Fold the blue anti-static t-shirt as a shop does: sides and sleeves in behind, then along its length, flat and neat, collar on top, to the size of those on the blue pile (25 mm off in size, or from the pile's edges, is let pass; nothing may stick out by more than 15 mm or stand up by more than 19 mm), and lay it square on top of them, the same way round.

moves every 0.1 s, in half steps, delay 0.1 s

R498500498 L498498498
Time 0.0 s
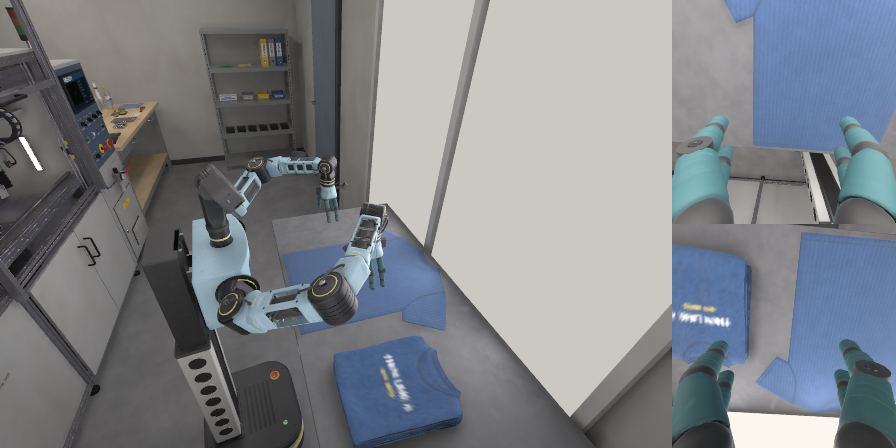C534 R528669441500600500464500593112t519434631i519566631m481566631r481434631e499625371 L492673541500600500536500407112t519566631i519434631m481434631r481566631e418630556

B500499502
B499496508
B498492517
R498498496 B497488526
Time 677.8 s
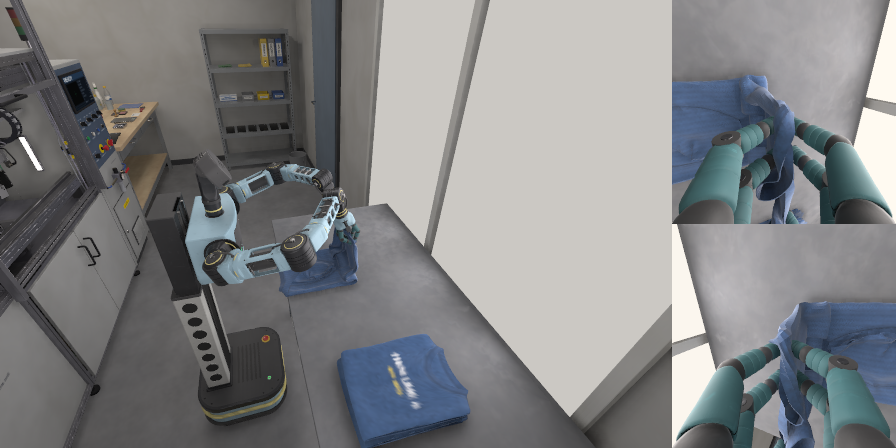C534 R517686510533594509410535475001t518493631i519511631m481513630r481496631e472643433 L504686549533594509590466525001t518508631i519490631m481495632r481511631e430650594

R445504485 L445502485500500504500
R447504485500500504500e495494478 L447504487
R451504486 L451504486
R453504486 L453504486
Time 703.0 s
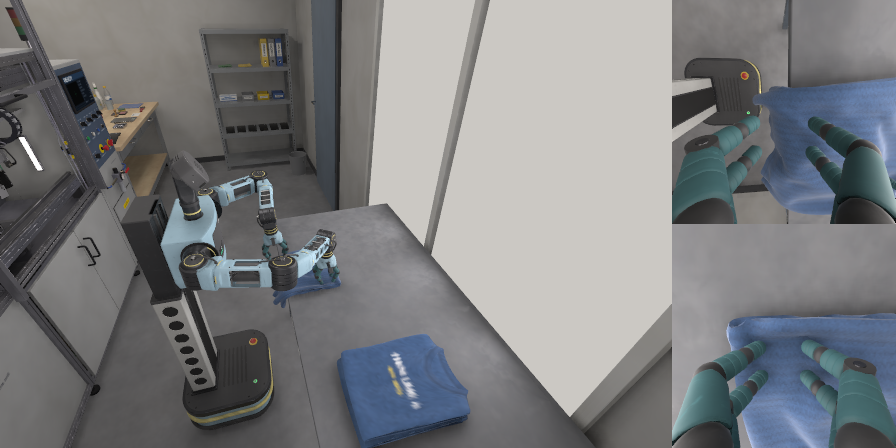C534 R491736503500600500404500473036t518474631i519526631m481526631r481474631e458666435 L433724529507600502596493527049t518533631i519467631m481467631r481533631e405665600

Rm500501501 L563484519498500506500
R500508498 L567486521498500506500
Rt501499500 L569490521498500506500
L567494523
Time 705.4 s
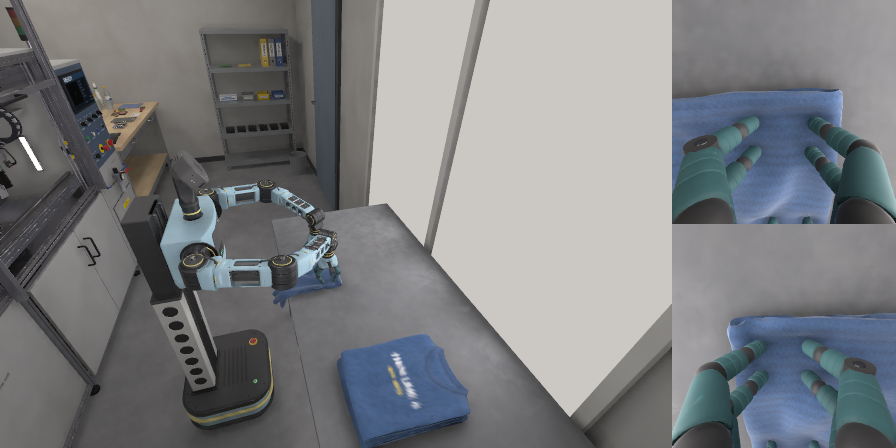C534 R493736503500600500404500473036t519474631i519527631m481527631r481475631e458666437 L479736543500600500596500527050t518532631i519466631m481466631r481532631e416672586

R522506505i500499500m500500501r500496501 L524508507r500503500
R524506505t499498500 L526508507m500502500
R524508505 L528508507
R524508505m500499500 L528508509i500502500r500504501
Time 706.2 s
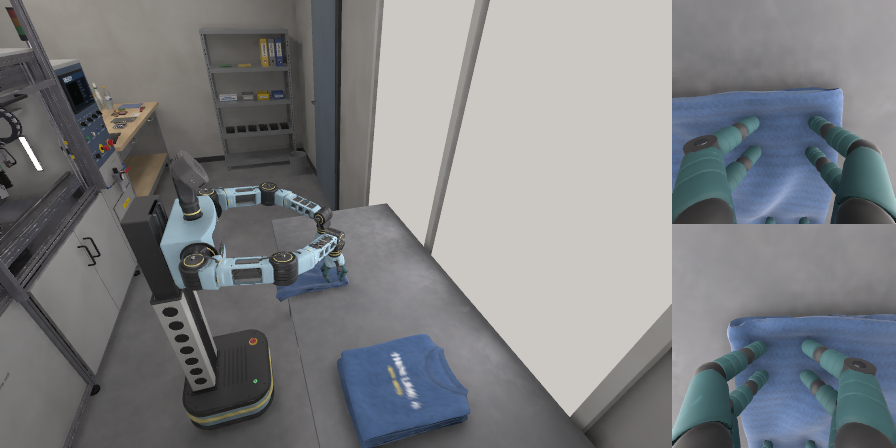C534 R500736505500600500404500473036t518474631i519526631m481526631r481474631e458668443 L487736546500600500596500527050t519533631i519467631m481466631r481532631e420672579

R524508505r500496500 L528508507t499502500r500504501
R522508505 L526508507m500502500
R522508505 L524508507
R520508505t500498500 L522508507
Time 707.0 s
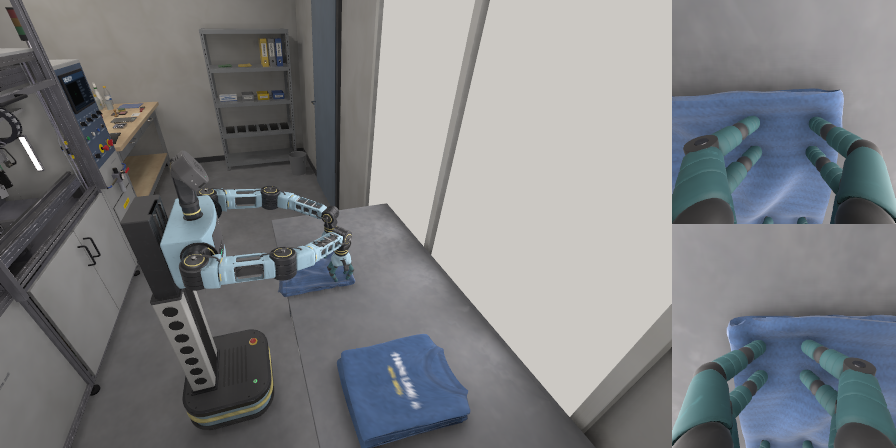C534 R507736507500600500404500473036t519474631i519526631m481526631r481473631e456670451 L495736548500600500596500527050t518533631i519467631m481467631r481533631e423672571

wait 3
Rm500501500 Lr500504500
Rr500498501
hold
Li500501501
R502506500 L502506502
R502498500e498488504 L502498502e502490494
R500482500e498472504 L502482502e502474494
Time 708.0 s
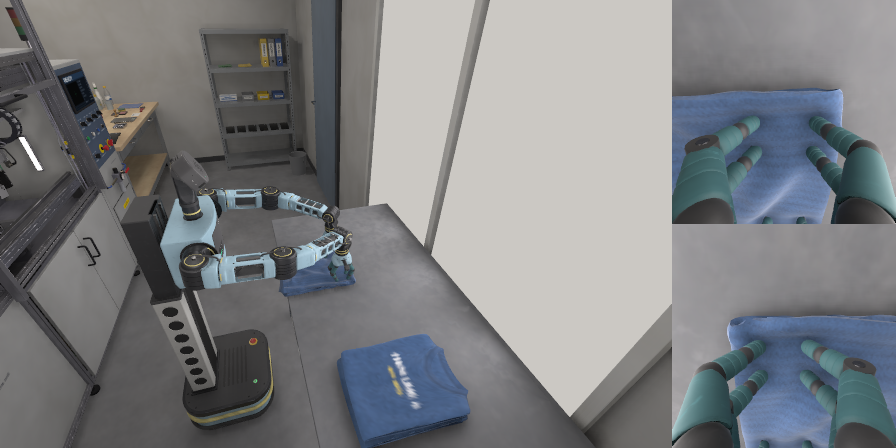C534 R508736507500600500404500473036t519474631i519526631m481526631r481474631e456670452 L496736548500600500596500527050t519533631i519467631m481467631r481533631e424672570

R500462498e500454504 L500464500m500501501e502456496
R496444498e500444502 L498444498i500501500e500444498
R494428498t500501500r500501499e500438502 L494428498t500499500i500500499m500499500r500499500e500438500
R494426498e500440504 L494426498i500499499r500497500e502438498
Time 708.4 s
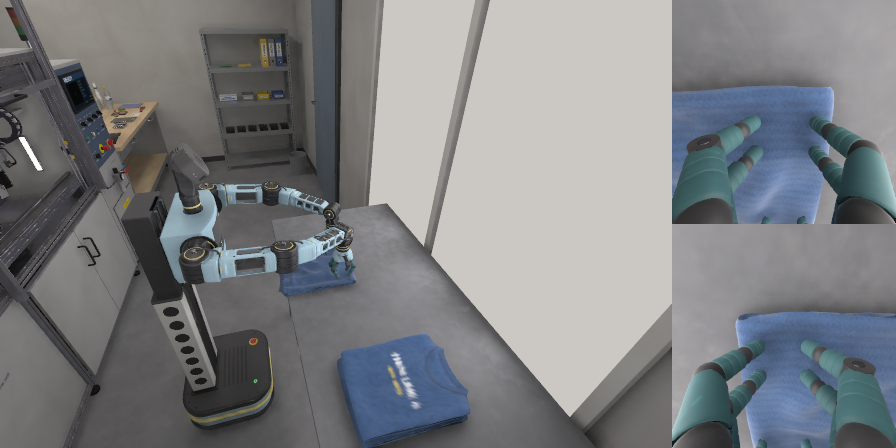C534 R509729507500600500404500473037t519472631i519526631m481526631r481472632e456663452 L497729548500600500596500527050t519534631i519468632m481468632r481536631e424666570

R496440498i500501500r500502499e498450506 L494440500e502448494
R498448498t500501500r500501500e498452508 L496448500e502452492
R498450498e498452508 L498450500e502450492
R496450498e498450508 L498450498e502450492
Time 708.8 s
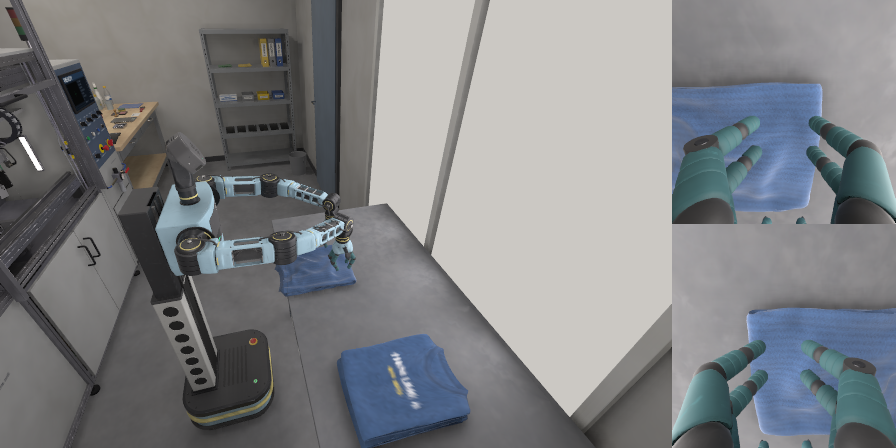C534 R509718507500600500404500473036t519474631i519526631m481526631r481474631e456653451 L497719548500600500596500527050t519533631i519467631m481467631r481534631e423655571

R496458498e496456510 L496458498e504454490
R496474498e499472512
hold
hold
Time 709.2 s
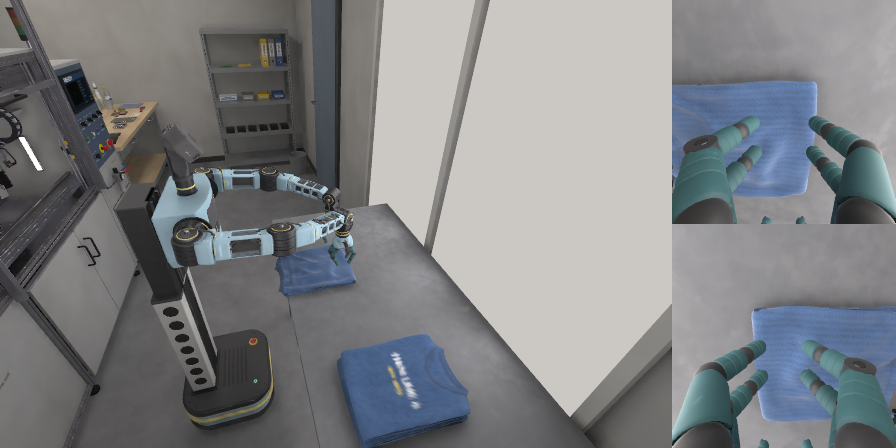C534 R508712507500600500404500473036t519474631i519526631m481526631r481474631e456644452 L496712548500600500596500527050t519533631i519467631m481467631r481533631e424647570

L498496500
hold
hold
R486496495500500498500t500497500i500503500m500503500r500497500 L486496497500500498500t500503500i500496500m500496500r500503500
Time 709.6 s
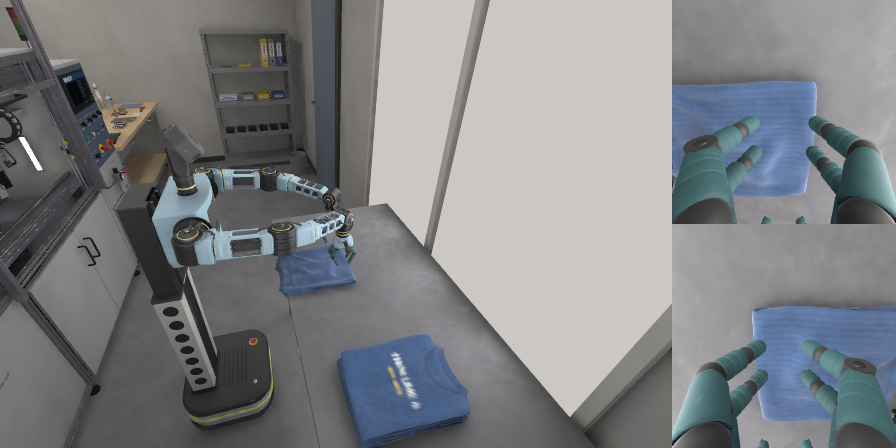C534 R509712507500600500404500473036t519474631i519526631m481526631r481474631e456644452 L497712548500600500596500527050t519533631i519467631m481467631r481533631e423647570

R476498491502500496500t500485500i500515500m500515500r500485500 L476496495500500496500t500511500i500489500m500489500r500511500
R467498488502500494500t500483500i500517500m500517500r500482500 L466496494502500494500
R461496486502500494500m500514500r500486500 L459496490502500494500
R457496484502500494500 L455496488502500494500
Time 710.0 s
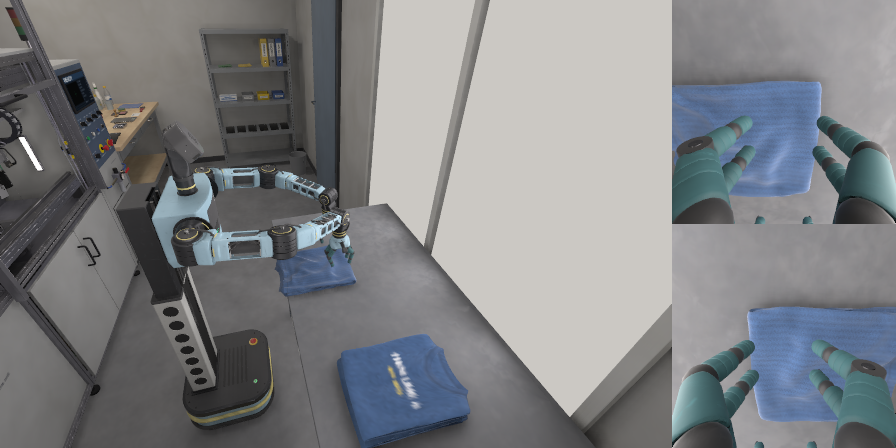C534 R505712506503600500404503473063t519460631i519539631m481539631r481461631e457643446 L493712547503600501596497527069t519543631i519458631m481458631r481542631e422647575

R455496484504500494500t500498500 L453498488502500494500
R453498482504500492500 L451498488502500492500
R451498480504500492500 L449498488502500492500
R449498480502500492500 L447496487502500492500
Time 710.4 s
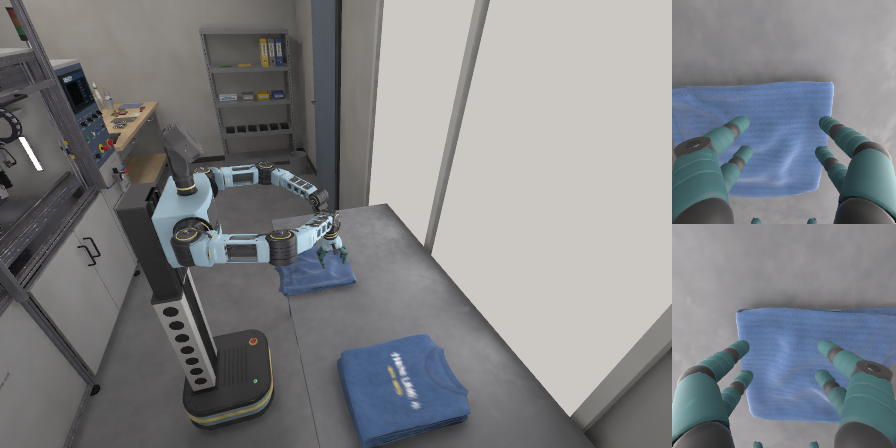C534 R498712503508600502404508473071t519456631i519543631m481544631r481456631e458641436 L485712545508600502596492527071t519544631i519456631m481457631r481544631e417646584

R445498481504500492500 L445498487502500492500
R443498481504500492500e496484460 L443498487504500490500
R443498479504500490500 L441498485504500490500
R443498479502500490500 L441498485502500490500
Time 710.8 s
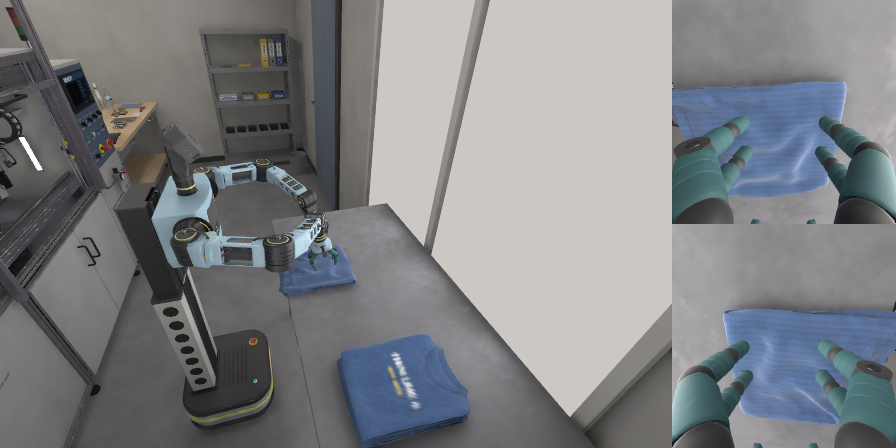C534 R489711500514599504405515474071t519456631i519543631m481544631r481456631e458639427 L476711543514599504595485527072t519544631i519456631m481456631r481544631e413645591

R441498479502500490500 L439498485502500490500
R441500479504500490500 L439500483502500490500
R439500479504500490500 L439500483504500490500e483492519
R439502479503500488500 L437502483503500488500
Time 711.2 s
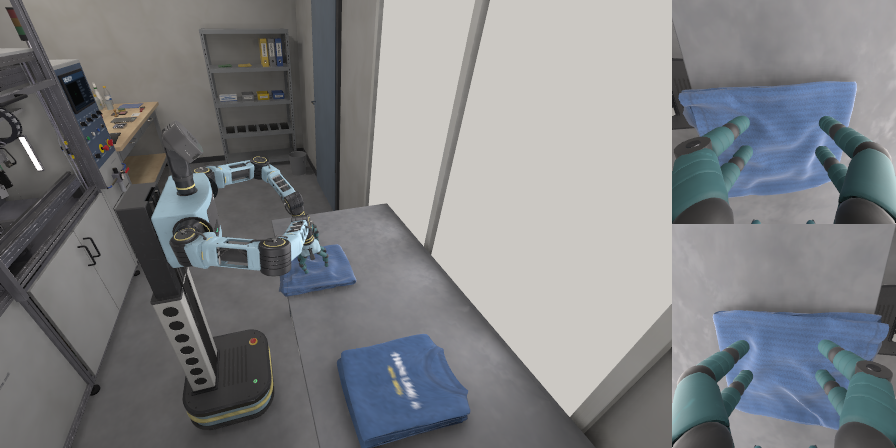C534 R479711496521598506406522474071t519456631i519543631m481544631r481456631e457636420 L466711540521598505594478526072t519544631i519456631m481456631r481544631e408645596

R437504479503500484500 L437502483505500484500
R437508479505500482500 L435506483505500482500
R435510481505500482500 L435512483507500482500
R437516481505500482500e498506496 L437516481505500484500
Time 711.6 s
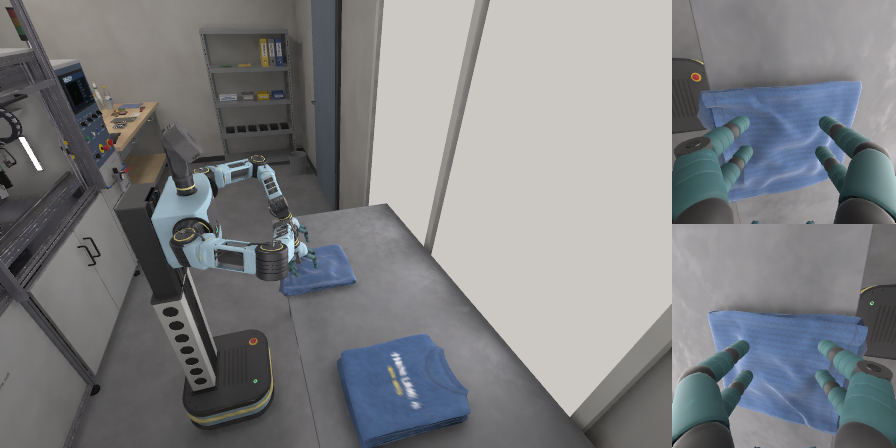C534 R468712492531595509409532475071t519456631i519543631m481544631r481456631e455636415 L456712537531595508591468526072t519544631i519456631m481456631r481544631e405644599

R437518483505500482500 L439518481505500484500
R439520485505498482500 L441520483505500482500
R441522485505500482500 L441522483505500482500
R443524487503500484500 L445524485505500482500
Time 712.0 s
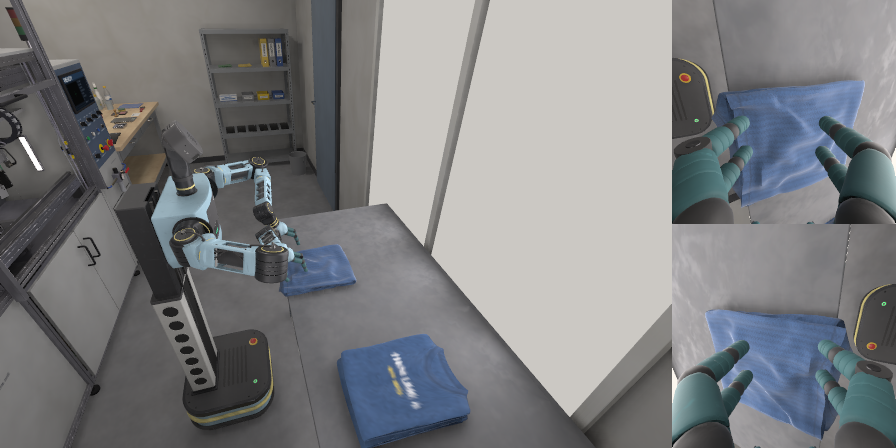C534 R458715490542590512413543476071t519456631i519543631m481544631r481456631e455638415 L445715534542590512587457524072t519544631i519456631m481456631r481544631e404647600

R447524487503500484500 L447524485505500484500e511522485
R453524488505500484500 L451524486505500484500
R455524488505500484500 L455524486503500484500
R459524490505500486500 L461524488503500486500
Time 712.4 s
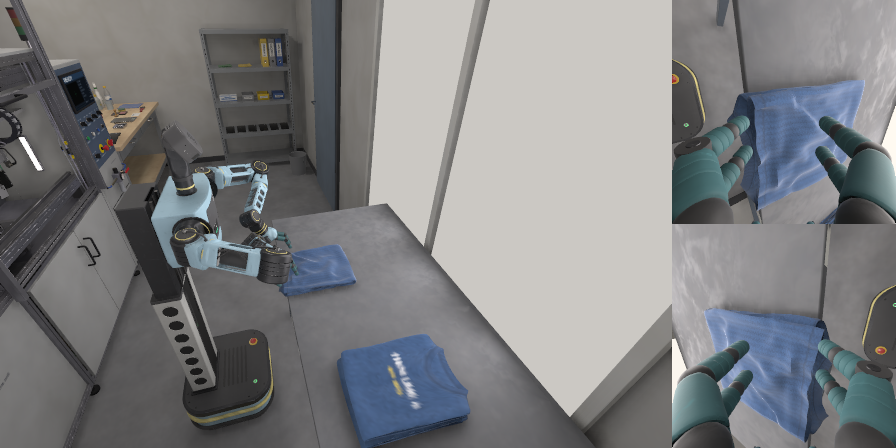C534 R449719487551585514418553477071t519456631i519544631m481544631r481456631e456643418 L437719532551585514582447523072t519544631i519456631m481456631r481544631e405651598

R463526490503500486500 L465526490503500486500
R468528492503500488500 L468528492503500488500
R472530491503500488500 L472530491503500488500
R476528493504500490500 L473528489504500490500e526510467
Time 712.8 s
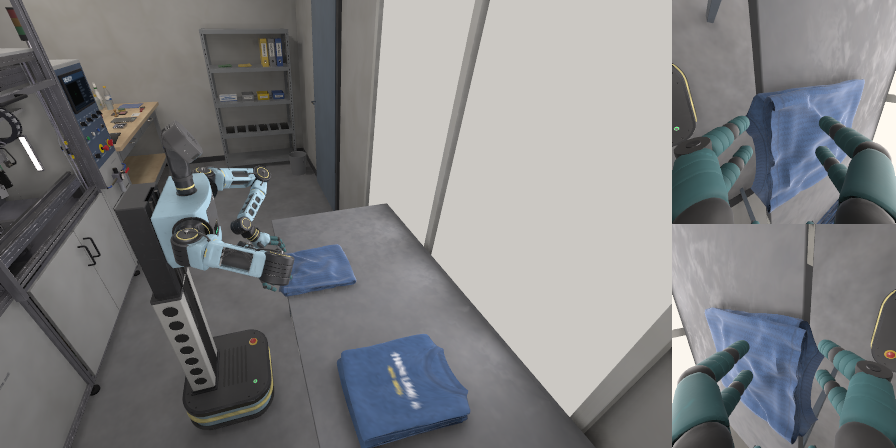C534 R444724486558580516423560479071t519456631i519544631m481544631r481456631e456649423 L431724530558580516577440522072t519544631i519456631m481456631r481544631e407657595

R480526493502500490500 L478526493504500492500e542484456
R486516495502500494500 L486516497502500494500e536476464
R492508496
hold
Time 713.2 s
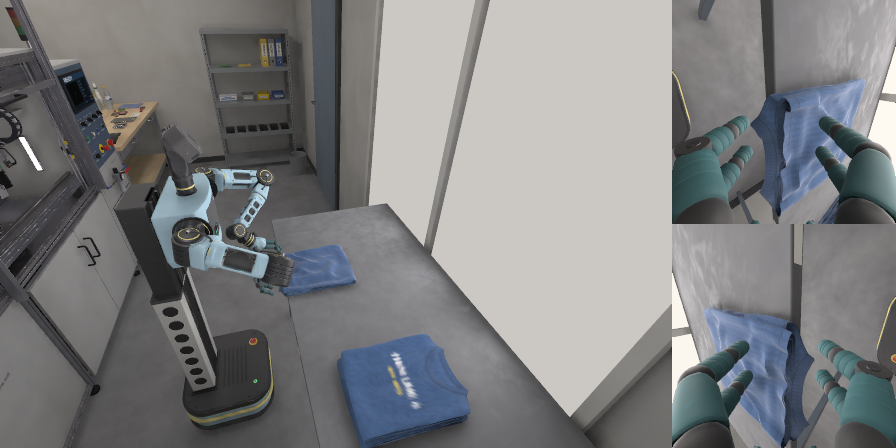C534 R441728485562577517426564479071t519456631i519544631m481544631r481456631e456655426 L428728529562577517574436521072t519544631i519456631m481456631r481544631e412657588

hold
hold
R496506502500500498500 L498508498e507496488
R494514504502500496500 L496516496502500498500e519492475
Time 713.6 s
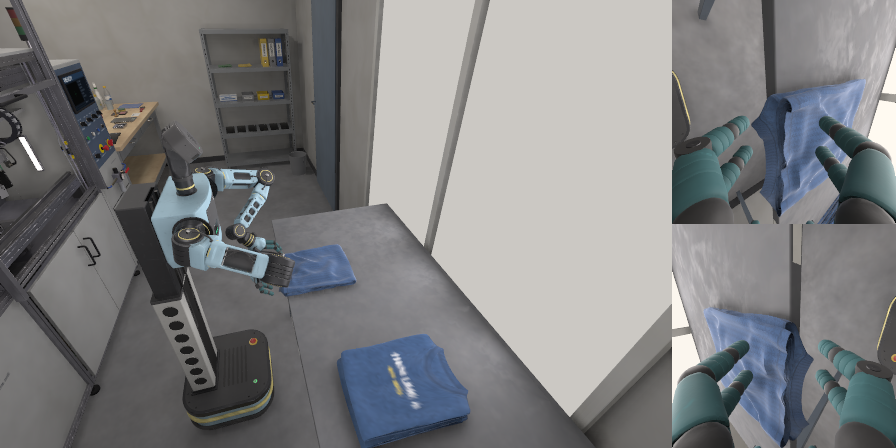C534 R440728485562577518426564480071t519456631i519544631m481544631r481456631e456655426 L428728529562577517574436521072t519544631i519456631m481456631r481544631e413657588

R494522506502500494500 L494522496502500496500e524492463
R494524506 L494522496502500494500e526492459
R494524506502500494500 L494524496502500494500e526492457
R492524506502500494500 L496524496502500494500e524494455
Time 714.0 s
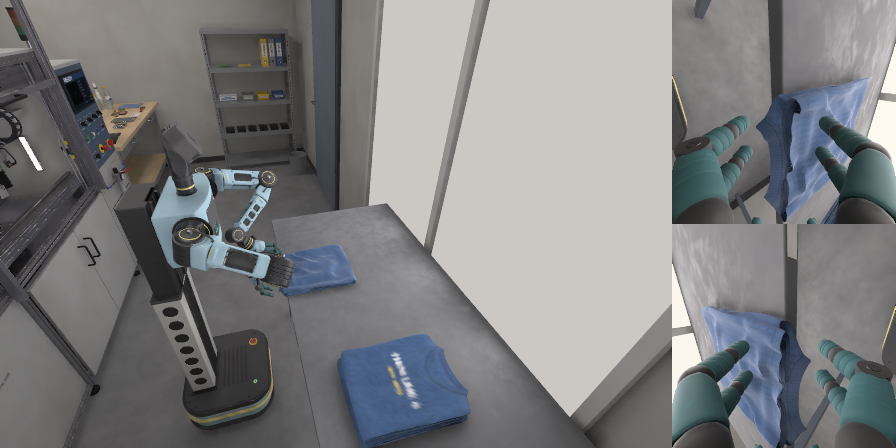C534 R440732486564575518428566480071t519456631i519544631m481544631r481456631e455658429 L427732529564575517572434520072t519544631i519456631m481456631r481544631e417655582

R494526504502500492500 L498526496502500494500e522498451
R496526502502500492500 L498526496502500492500e522498453
R498526502504500492500 L500526498504500492500e520500451
R502526502504500492500e490526502 L504526500504500490500e516502453
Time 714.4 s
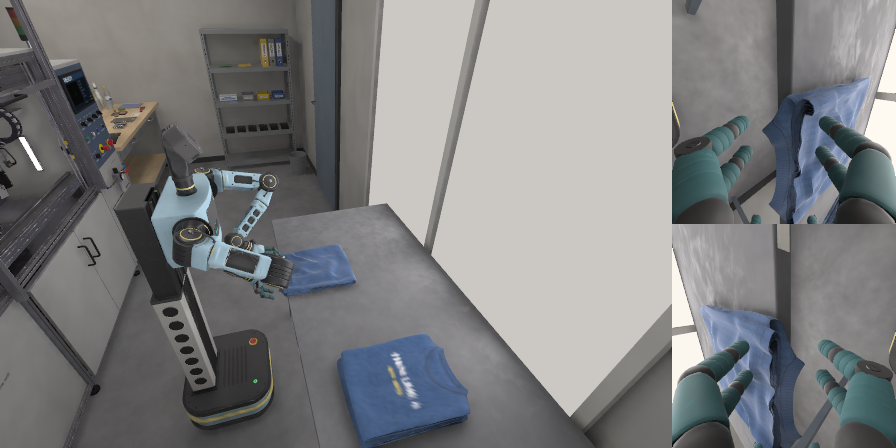C534 R439737487568571519431570481071t519456631i519544631m481544631r481456631e454663433 L427737528568571518569430519072t519544631i519456631m481456631r481544631e421655574

R510524504504498490500e490526494 L512524501504498490500e512502459
R518522505504500490500e489526489 L518520503504498490500e509502470
R524514507502500492500e491520480 L526512505e505494484
R528506509e491514470 L530506509502500496500
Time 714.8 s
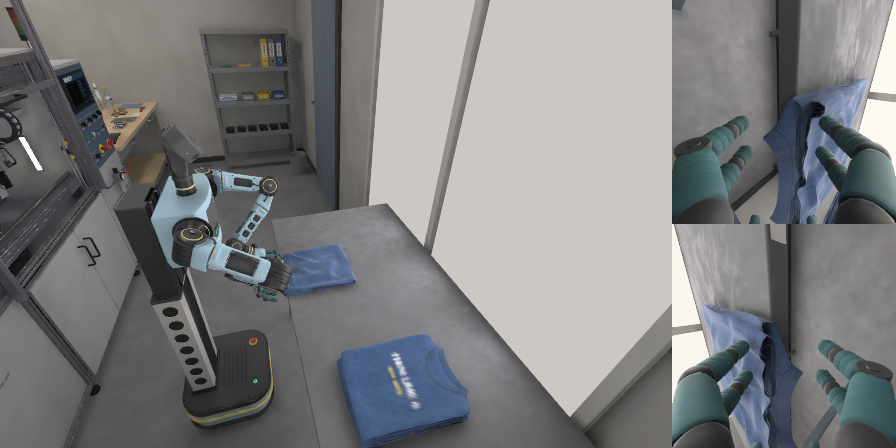C534 R442741488571567520435574482071t519456631i519544631m481544631r481456631e453667432 L430741529572567520564426518072t519544631i519456631m481456631r481544631e423656567

R533500510e492508464 L533500512
R535496510e494504462 L533496512500500500500
R532486508500498504500e498492468 L529486511498502506500
R524478507498500508500 L524478507496502510500
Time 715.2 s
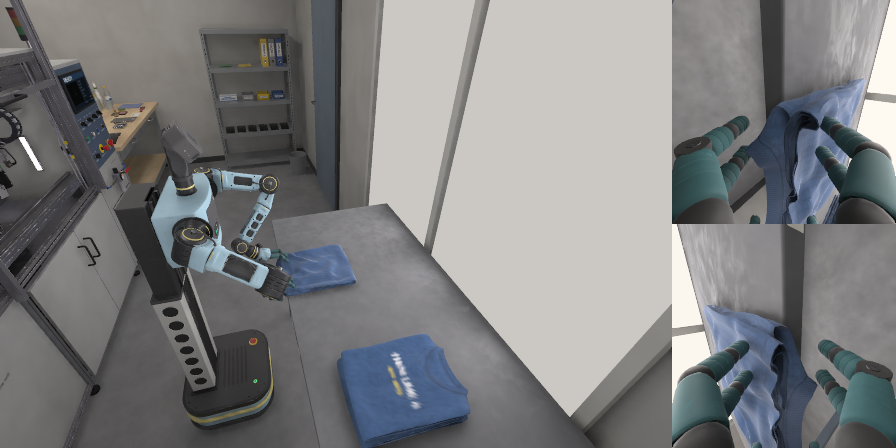C534 R448741489572566520436575482071t519456631i519544631m481544631r481456631e451669427 L436741531572566521564425518072t519544631i519456631m481456631r481544631e424653567

R516476505496500510500 L516476505497500512500
R510478504497500512500 L510478504497500512500
R506482502497500514500 L506482502497500512500
R504484500497500514500 L504484502497500512500
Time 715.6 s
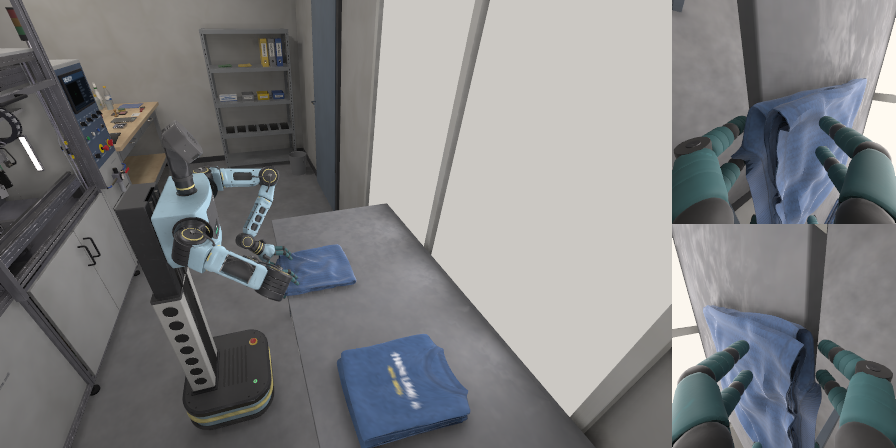C534 R451737490567571519431570481071t519456631i519544631m481544631r481456631e452666423 L439737531567572519569430519072t519544631i519456631m481456631r481544631e423646571

R502486500497500512500 L502486502497500514500
R502488502497500512500 L502488502495500514500
R502488502497500512500 L502490502495500514500
R502490502497500514500 L502490500497500512500
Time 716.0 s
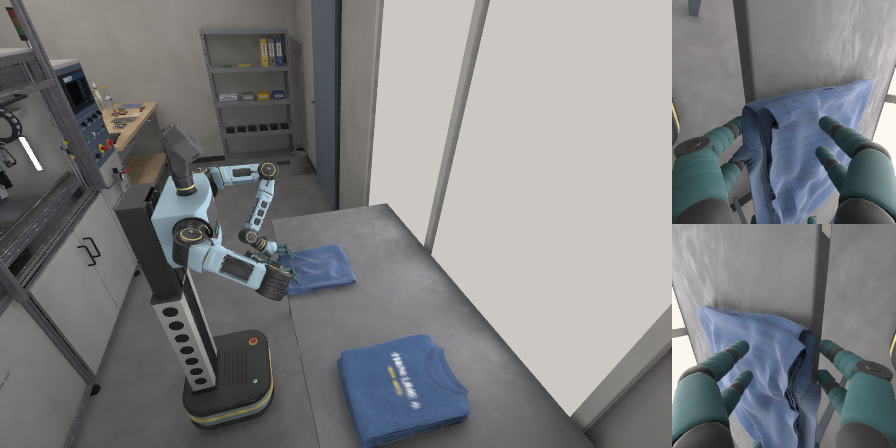C534 R452735490561577517426564479071t519456631i519544631m481544631r481456631e453663421 L440735532561578517575437521072t519544631i519456631m481456631r481544631e422641575

R502492500497500514500 L502490500497500512500
R504492500497500512500 L502492500497500512500
R502492502497500512500 L502494502497500512500
R502492502497500512500 L504494502497500512500
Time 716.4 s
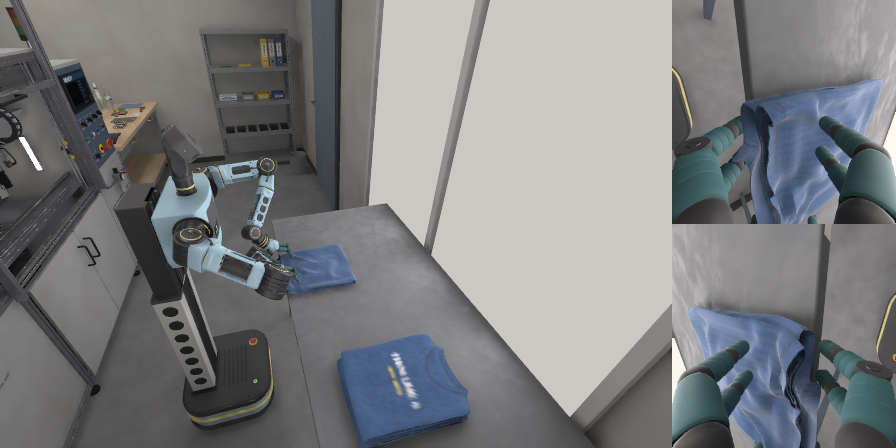C534 R452734490555582515421557478071t519456631i519544631m481544631r481456631e453660419 L440734532555582515579443522072t519544631i519456631m481456631r481544631e421637578

R502494502497500512500 L504494502497500512500
R502494502496500510500 L502494502497500512500
R502496502496500510500 L502494502496500510500e489496519
R502496502496500510500 L502494500496500510500e487504523
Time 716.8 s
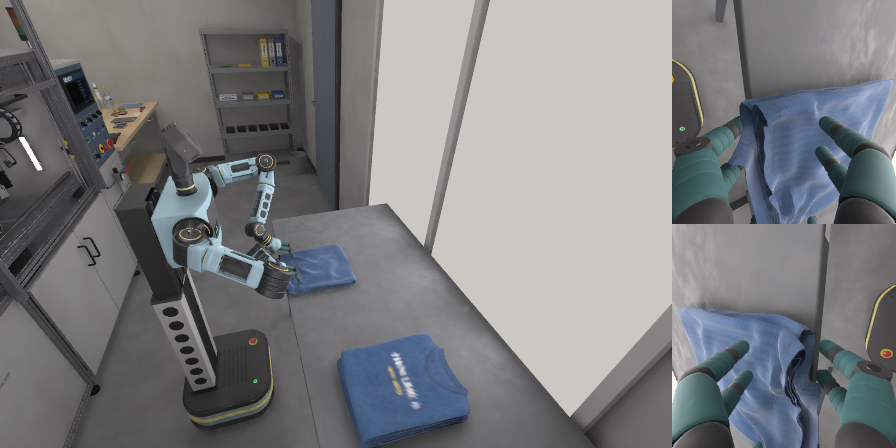C534 R453733491549586514417551477071t519456631i519544631m481544631r481456631e454658418 L441733532548586514583450523072t519544631i519456631m481456631r481544631e420634580

R502496500496500510500 L502496500496500508500
R502496500498500510500 L502498500496500508500
R502496500498500508500 L502498500496500508500e493498512
R502498500498500508500 L500498500498500508500e491504518
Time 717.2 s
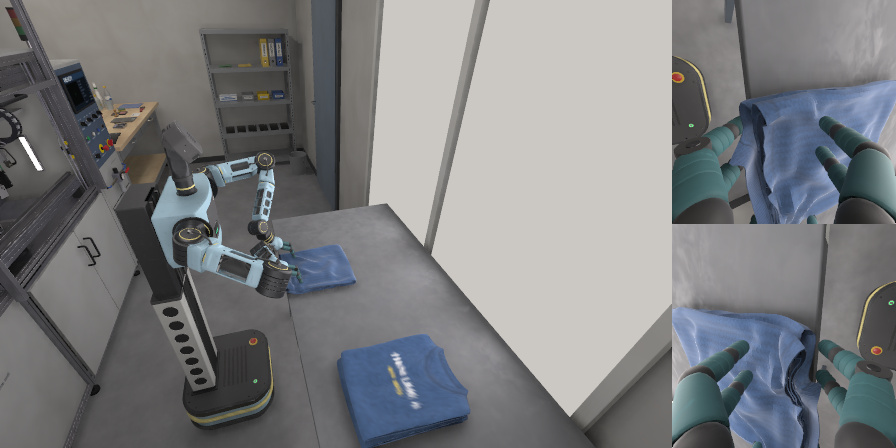C534 R453733491543589512414545476071t519456631i519544631m481544631r481456631e454656418 L441733532544589512586455524072t519544631i519456631m481456631r481544631e418634583

R500498500498500508500 L500498500498500508500e489512521
R500498500498500506500 L500498502498500506500e489512519
hold
hold
